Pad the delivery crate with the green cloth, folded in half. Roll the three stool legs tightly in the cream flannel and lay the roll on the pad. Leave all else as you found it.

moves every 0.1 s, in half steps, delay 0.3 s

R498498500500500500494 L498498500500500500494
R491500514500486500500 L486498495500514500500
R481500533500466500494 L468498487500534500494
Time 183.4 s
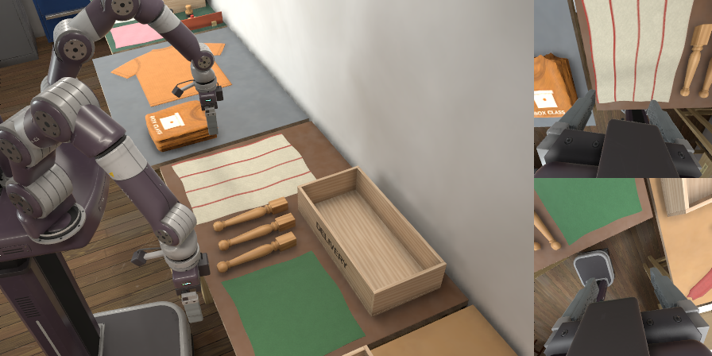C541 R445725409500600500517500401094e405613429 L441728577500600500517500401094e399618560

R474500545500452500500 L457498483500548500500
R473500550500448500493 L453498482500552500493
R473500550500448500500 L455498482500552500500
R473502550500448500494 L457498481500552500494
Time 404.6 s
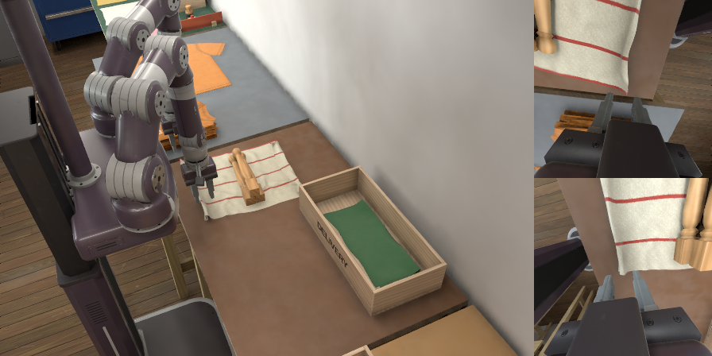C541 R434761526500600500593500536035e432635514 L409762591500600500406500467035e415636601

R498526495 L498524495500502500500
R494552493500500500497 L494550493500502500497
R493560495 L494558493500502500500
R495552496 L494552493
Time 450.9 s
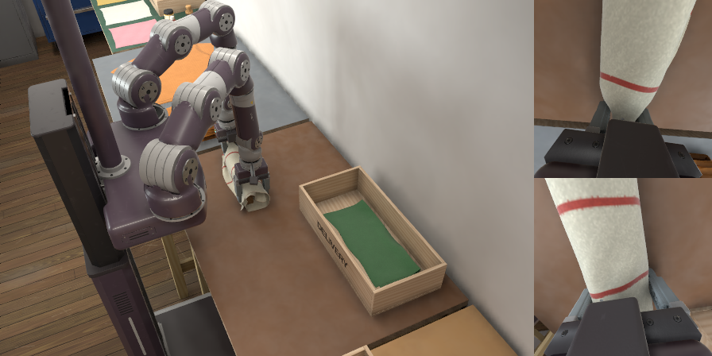C541 R469779543496600498595504530079e465653529 L451779600500600501405500470038e453652600

hold
hold
L500498496498500499494
hold
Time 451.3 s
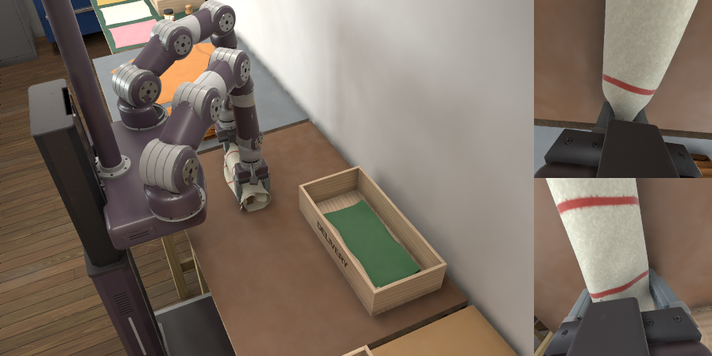C541 R470779543496600498595504530080e465653529 L452779600500600501405500470027e453652600

L500500496499500502494
hold
L498498495500500500497
hold
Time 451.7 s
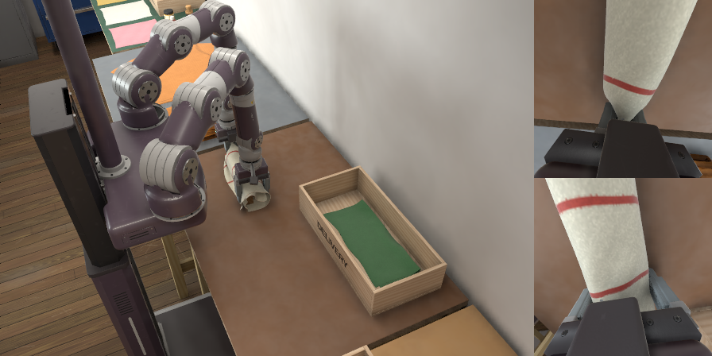C541 R470779543496600498595504530081e465653529 L452779600500600500405500470017e453652600

hold
hold
L500500496500500500494
hold
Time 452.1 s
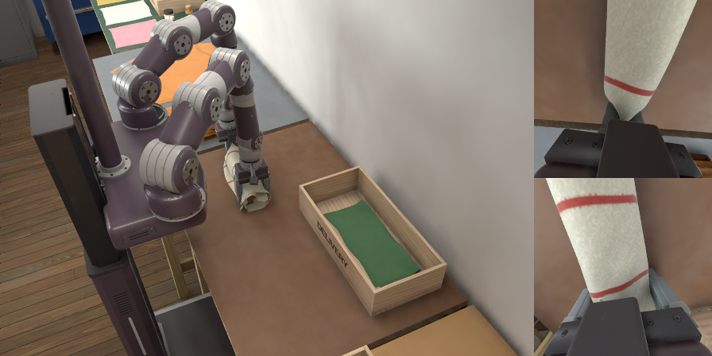C541 R470779543496600498595504530081e465653529 L452779600500600500405500470016e453652600

L498498495500502500496
hold
L500500496500500500497
hold
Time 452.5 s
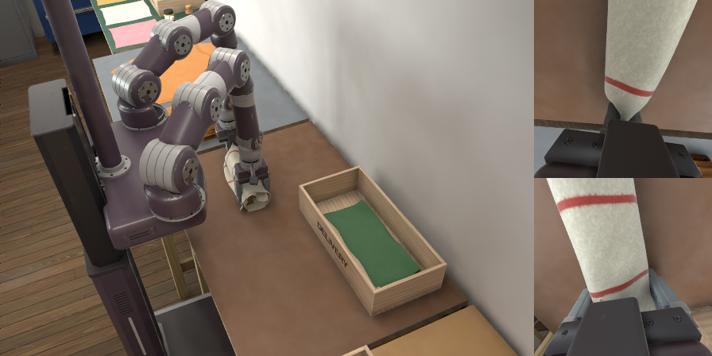C541 R470779543496600499595504530081e465653529 L452779600500600500405500470012e453652600

L500500496500500500497
L500500496500500500497
L500500496500500500497
L497500497498500499497
L497500497498500499497
L500500496500500500500
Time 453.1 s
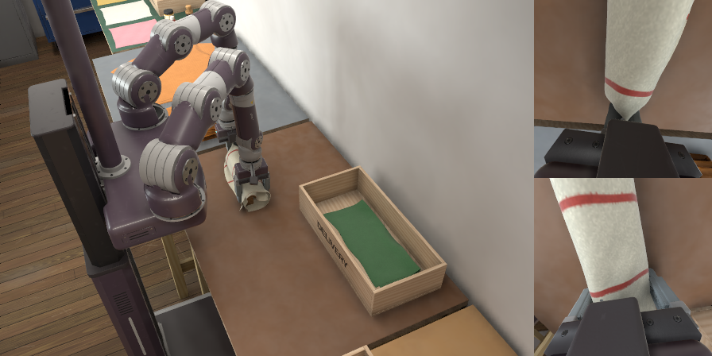C541 R470779543496600499595504530080e465653529 L452779600500600501405500470011e453652599

L500500496500502500497
hold
L497500497500500500500
hold
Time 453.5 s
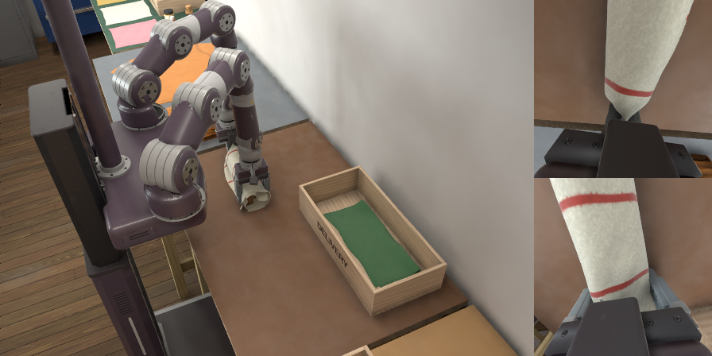C541 R470779543496600499595504530080e465653529 L452779599500600500404500470010e453652600

hold
hold
R501500498501500496500 L500490496
R501496498502500494500 L500482496
R499492497502502494500 L501476498
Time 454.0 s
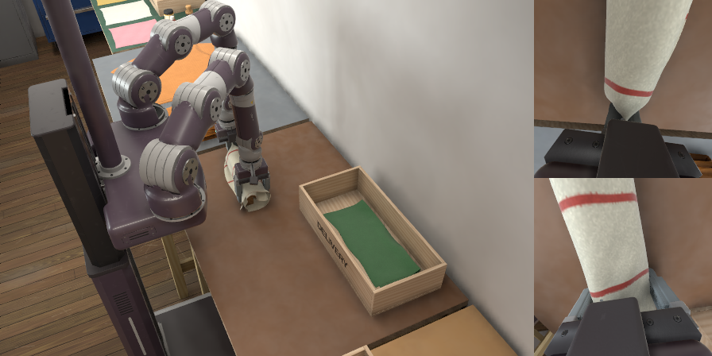C541 R470779543496600499595504530080e465653529 L452779600500600500404500470010e453652600

R499488497 L501472498500500500497
R499480497501500496500 L501470498
R501474498 L499468497
R499474497500500500497 L499466497
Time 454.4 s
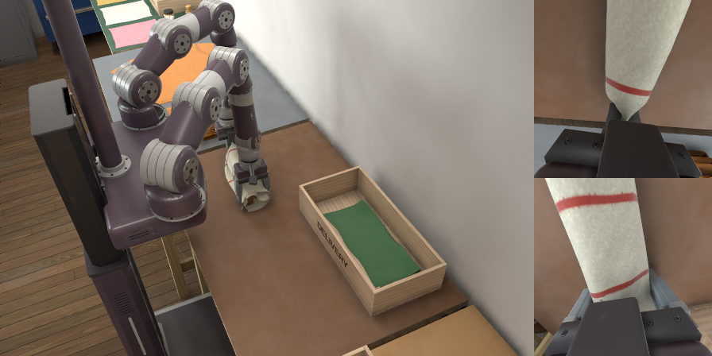C541 R470778543499600499595501530080e464652529 L452775599500600500404500470010e452647598

R499476497 L498468499
R499484497500500500497 L498480499
hold
R499500497500500500497
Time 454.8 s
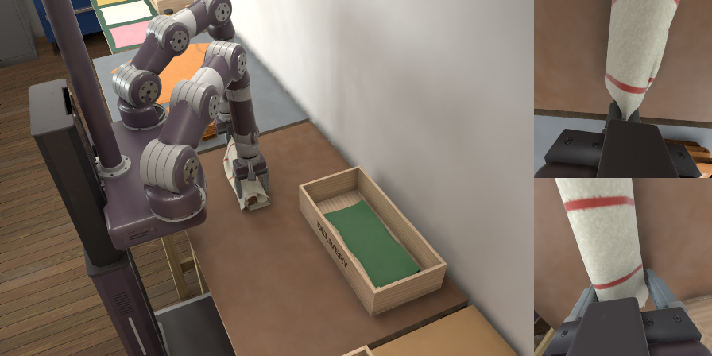C541 R470773543500600500595500530075e463647528 L452769599500600500404500470009e450641597

hold
R499500497500500500497
hold
R499500497500500500497
